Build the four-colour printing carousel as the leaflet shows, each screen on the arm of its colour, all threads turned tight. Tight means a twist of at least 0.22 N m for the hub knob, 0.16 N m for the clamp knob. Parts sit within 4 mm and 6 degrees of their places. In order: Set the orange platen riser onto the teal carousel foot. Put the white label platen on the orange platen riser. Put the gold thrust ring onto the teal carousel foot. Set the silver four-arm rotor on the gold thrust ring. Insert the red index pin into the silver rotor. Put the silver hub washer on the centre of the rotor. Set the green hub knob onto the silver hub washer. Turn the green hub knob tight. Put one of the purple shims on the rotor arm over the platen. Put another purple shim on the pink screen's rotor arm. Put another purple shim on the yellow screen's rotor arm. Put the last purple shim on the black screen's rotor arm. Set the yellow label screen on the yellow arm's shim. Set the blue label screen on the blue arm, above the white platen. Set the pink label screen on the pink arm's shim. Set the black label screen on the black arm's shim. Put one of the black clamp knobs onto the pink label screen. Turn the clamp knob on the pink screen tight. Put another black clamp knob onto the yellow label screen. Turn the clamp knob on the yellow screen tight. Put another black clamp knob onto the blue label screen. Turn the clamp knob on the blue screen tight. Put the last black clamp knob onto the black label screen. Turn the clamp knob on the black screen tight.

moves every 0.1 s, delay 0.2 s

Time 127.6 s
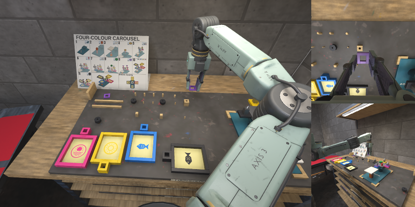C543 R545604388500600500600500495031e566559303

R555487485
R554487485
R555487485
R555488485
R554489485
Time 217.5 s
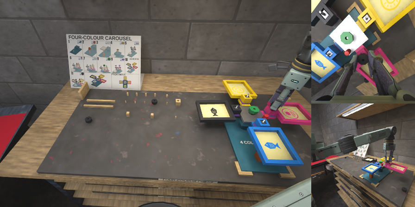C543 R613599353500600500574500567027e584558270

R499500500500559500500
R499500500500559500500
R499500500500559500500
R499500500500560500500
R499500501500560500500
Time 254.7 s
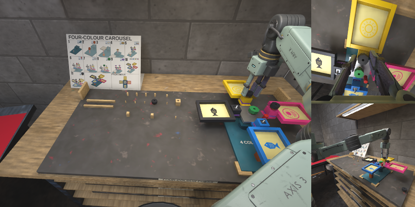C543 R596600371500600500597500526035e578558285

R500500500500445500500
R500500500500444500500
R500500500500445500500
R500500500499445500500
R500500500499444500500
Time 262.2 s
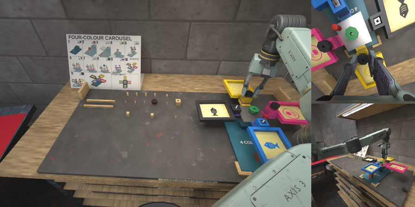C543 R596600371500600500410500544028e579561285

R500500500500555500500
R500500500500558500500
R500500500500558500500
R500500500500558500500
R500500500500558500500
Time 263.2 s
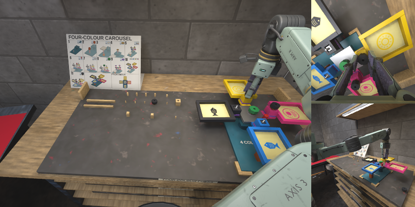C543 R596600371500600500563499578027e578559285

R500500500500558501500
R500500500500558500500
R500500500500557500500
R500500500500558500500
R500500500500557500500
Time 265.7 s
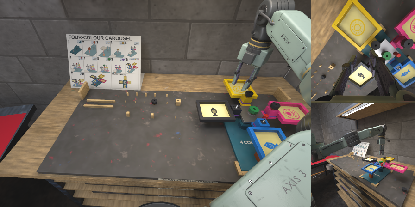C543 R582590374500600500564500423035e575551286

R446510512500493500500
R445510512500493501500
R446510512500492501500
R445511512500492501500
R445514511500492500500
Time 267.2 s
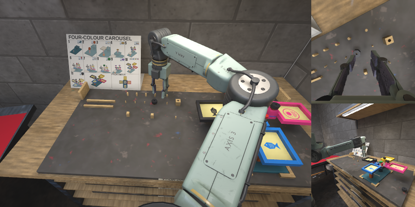C543 R502617391500600499589499455041e552560316

hold
R500500500500500500500
hold
hold
R500508500
R500516500
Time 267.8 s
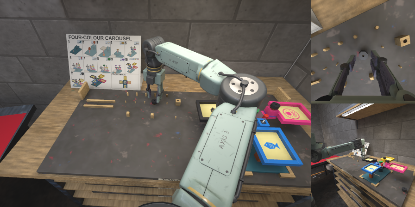C543 R497624392500600500590500457041e550564319

R500518500
R500512501
R500506500
hold
hold
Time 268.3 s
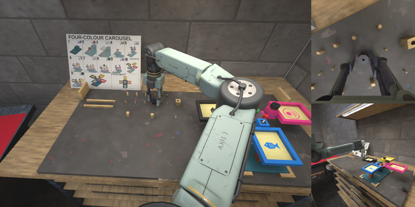C543 R497630393500600500590500457041e550567319

R500500500500500500460
hold
hold
hold
hold
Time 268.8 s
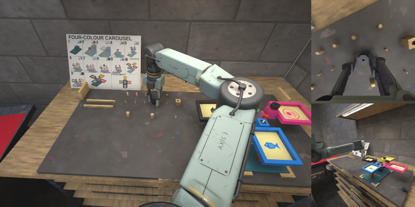C543 R497630392500600500590500457032e550567319

hold
hold
hold
hold
hold
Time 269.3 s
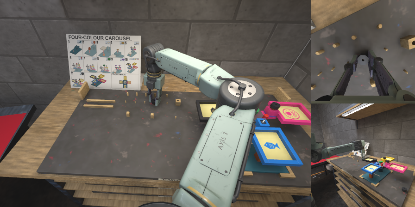C543 R497630392500600500590500457027e550567319

R501489500500499500500
R504477498500496500500
R516467491500484500500
R528465484500471500500
R537465479500464500500e527491476
R540466477499462500500
R540469477499462500500
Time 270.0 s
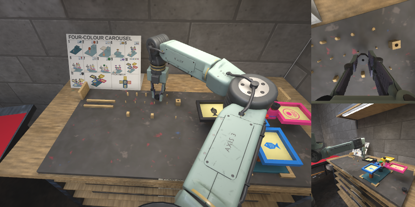C543 R503619389500600500597500477027e555562315

R540470477499462500500
R541469476500461500500
R541471476500462500500
R544475475499462499500
R546481474499462499500e518489466
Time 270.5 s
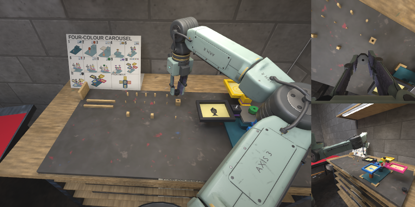C543 R524602377499600501590500543027e568558300

R548488473499461500500e518491464
R548492472499461500500e518497463
R549494472500461500500e516495461
R548493472500462500500e514497463
R548493472500462500500e512500466
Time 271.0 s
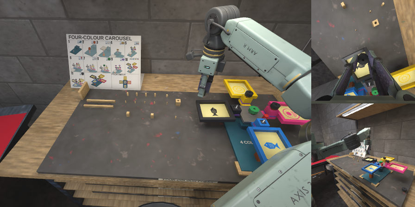C543 R547593364500600500543500590027e578555282

R548494472500461500500e509497466
R549495472499461499500e507497466
R549495471500461499500e505495468
R548499472500462499500e504497470
R548503473500462500500
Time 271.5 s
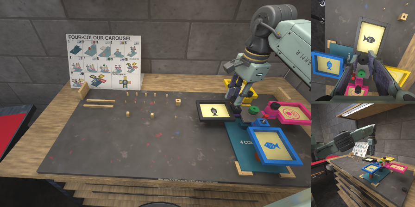C543 R572590349500600500477500597027e584554263

R540511477499468500500e505508479
R528516484499476500500e502502483
R515512492500486499500e499495489
Re499497495
R500500500
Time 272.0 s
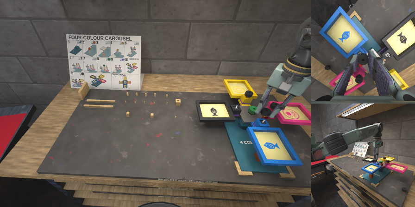C543 R593593337499600500427500569027e586555250

hold
R500501500
R500505500
R500510500
R500513500
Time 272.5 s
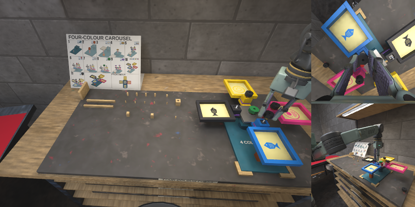C543 R595594336500600500424500565027e586554249

R500512500
R499508500
hold
hold
R500502501499523501500
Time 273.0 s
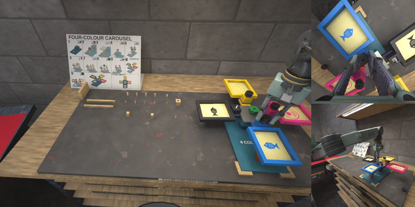C543 R595599336500600501424500565027e587557248

R500502501500545501500
R500502501500557500500
R500502501500558500500
R500502501500560500500
R500502501500560500500
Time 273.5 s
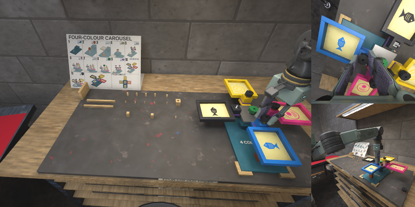C543 R595599336500600500474500596027e586554248

R500502501500558500500
R500502500500558500500e498495500
R501502500500558500500
R501502500500559500500e499497500
R501502500500560500500e501502501
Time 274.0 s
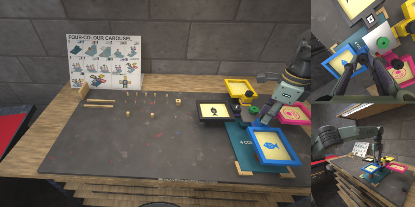C543 R595599336500600500569500573027e584548247

R500502500499559499500
R500502500499559500500e502504501
R500502500499559500500
R501502500500558500500e500499501
R501502500499560499500e500502501
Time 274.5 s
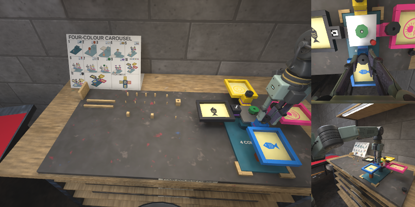C543 R595599336499600500598501478027e584548247

R500502500499559499500
R500502500499558500500e500500501
R500502500499559500500e501501501
R501502500499558500500
R500502500499559500500e500501502
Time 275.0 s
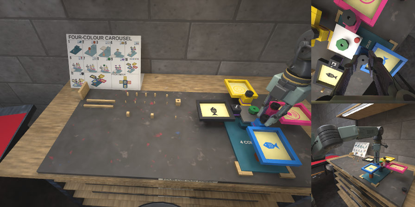C543 R595599336500600501532501405027e584548247

R500502500499559500500e500501502
R500502500499559500500e502505502
R500502500499559500500e501502502
R500502500499559500500
R500502501499554501500e501502502
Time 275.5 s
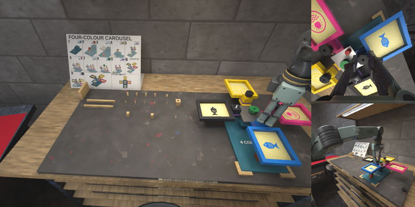C543 R595599336500600501435501424027e584548247

R501502501499535500500
R501502500500515500500e503507501
hold
hold
R500502501499499500510
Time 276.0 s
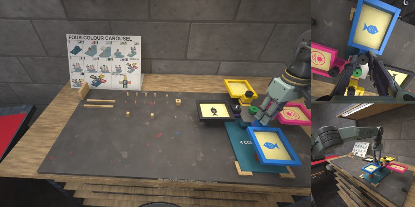C543 R595599336500600501403501476027e584549247

R500502501499494500508
R500502500500474501500
R500500500500454501500
R500499500500444500500
R500499500500442500500
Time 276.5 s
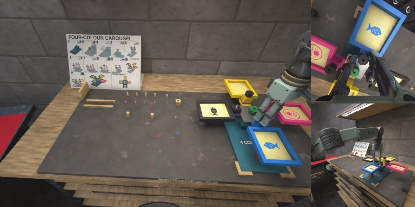C543 R595600336500600500412500453035e585551247

R500500500500440500500
R500500500500441500500
R500500501500440500500
R500501500500441500500e500501500
R500500500500441500500
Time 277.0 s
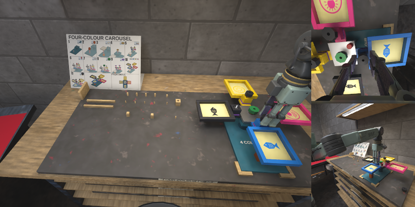C543 R595600336500600500495500400035e587557248

R500500499500441500500
R500500500500441500500e500500499
R500501500500442500500e499495499
R500500500500441500500
R500500500500441500500e501504501
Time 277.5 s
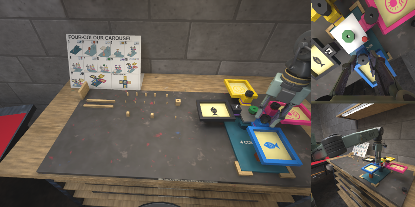C543 R595600336500600500584500446035e587558248

R500500500500440500500e499497499
R500500500500440500500
R500499500500442500500
R500500500500440500500e500499500
R500501500500441500500e499495499
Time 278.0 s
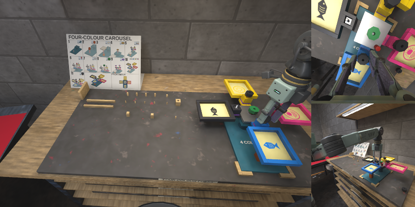C543 R595599336500600500589500545035e587558248

R500500500500441500500
R500500500500440500500e500500501
R500500500500441500500e499496500
R500500500500440500500
R500500500500441500500
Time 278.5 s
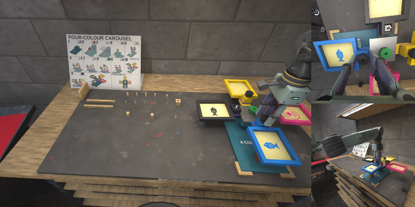C543 R595600336500600500506500600035e587558248

R500501500500440500500e499497500
R500500500499444500465
R500499500500463500500
R500500501500488500500
R500500500500519500500
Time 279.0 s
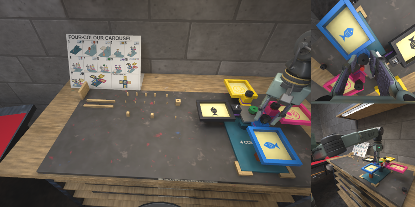C543 R595599336500600500419500558033e587557248

R500500500500544500500
R500500500500557500500e496485498
R500500500500560500500
R500500500500559500500
R500500500500558500500
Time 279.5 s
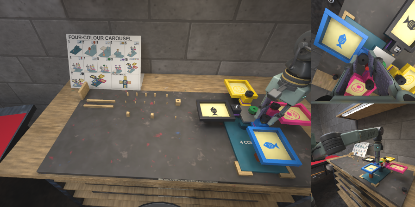C543 R595600336500600500461500592027e586555248

R500500500500558500500
R500500500500559500500
R500500501500560500500e498496500
R501500501500560500500
R501500501500559500500e502505501
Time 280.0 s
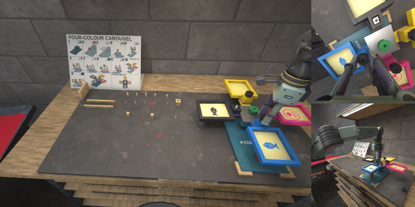C543 R595600336500600500560500580027e584548247

R500500501500559500500
R500500501500559500500e499499500
R500500500500558500500e501503500
R500500501500560500500
R500500501500560500500e500500500
